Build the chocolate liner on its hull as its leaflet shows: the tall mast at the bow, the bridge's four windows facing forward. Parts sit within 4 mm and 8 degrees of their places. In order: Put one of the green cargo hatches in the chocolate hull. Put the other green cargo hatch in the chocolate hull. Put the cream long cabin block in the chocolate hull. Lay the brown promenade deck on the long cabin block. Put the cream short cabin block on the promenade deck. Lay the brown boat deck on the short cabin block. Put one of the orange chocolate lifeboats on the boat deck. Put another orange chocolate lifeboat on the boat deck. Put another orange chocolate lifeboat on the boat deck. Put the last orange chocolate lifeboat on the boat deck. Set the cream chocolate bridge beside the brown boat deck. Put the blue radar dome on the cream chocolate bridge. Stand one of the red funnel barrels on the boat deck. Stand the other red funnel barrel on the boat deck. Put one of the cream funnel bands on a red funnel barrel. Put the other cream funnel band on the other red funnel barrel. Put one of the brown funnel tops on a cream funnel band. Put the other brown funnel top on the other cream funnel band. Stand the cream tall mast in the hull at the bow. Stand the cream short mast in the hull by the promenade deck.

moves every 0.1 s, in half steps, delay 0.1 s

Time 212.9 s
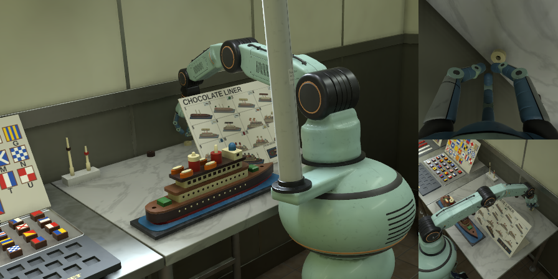C517 R471636727485593534441519422011t500487647i512507647m488507647e523550634

Rt500506497i492496496m508495496
R500504500t500501500i499499500m501499500
R500510498t500499501
R501514496i502501502
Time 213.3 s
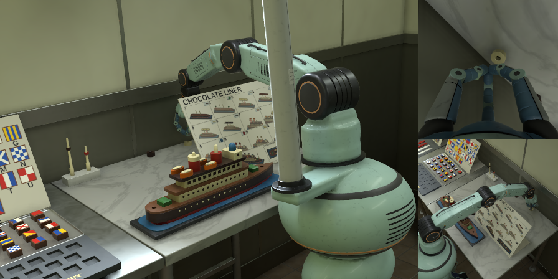C517 R471637727485593534441519422002t500491646i508505645m492504645e523551634

R503520497502502500500m499501501
R502522499
R500522498
R500520500
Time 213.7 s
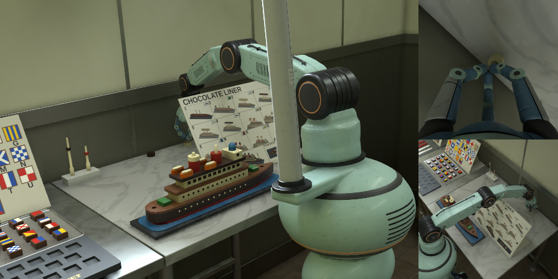C517 R472642726485593535440519422006t500489646i510505647m490505647e523552634

R500514500
hold
R500504500
Ri503502502
hold
Ri504503502
R500504498
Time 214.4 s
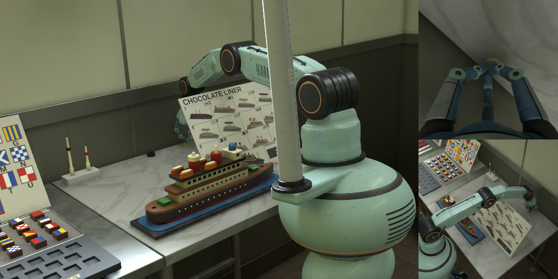C517 R472643726485593535440519422004t500489646i507504645m490505647e523553634

R503504495i505503503
R505502487498500500500
R509502480494500499500i507504504
R511504472494500499500
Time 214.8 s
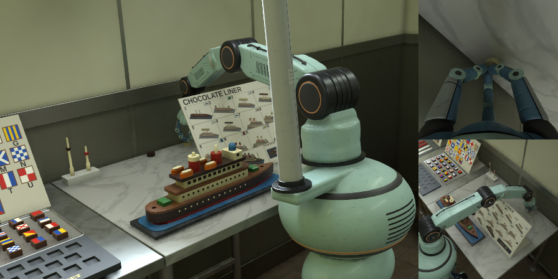C517 R473643723485593533440518422003t500489646i507504645m490505647e523549634

R514504466495500497500i508505504
R517504461493500496500
R518504459491500496500i509505504
R518504459491500496500
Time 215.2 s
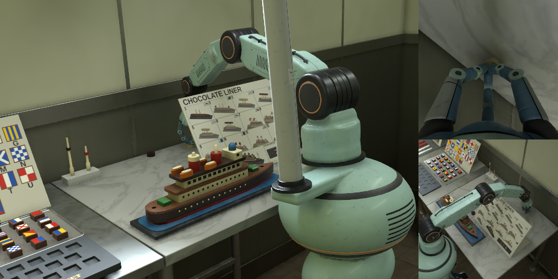C517 R476643717487595530440516421004t500489646i507504645m490505647e523543632

R517504461493500496500i510506504
R515506460493500496500i510506504
R515506462493500496500i510506505
R514506468493500496500
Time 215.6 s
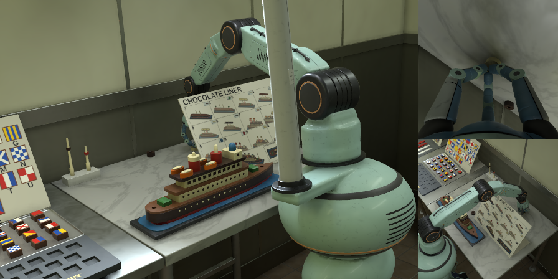C517 R480643707489596525441514421005t500489646i509505646m491505647e524534630

R513506472
R509508478494500499500i510505504
R506508483
R505504489
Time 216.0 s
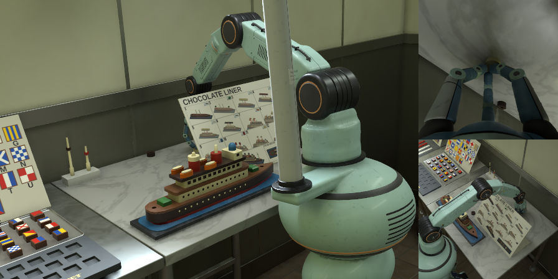C517 R482643703490597522441512420005t500489646i509505646m490505647e524531629

R503498495i510506505
R500490498i510506505
R500482498
R500474500i503502501
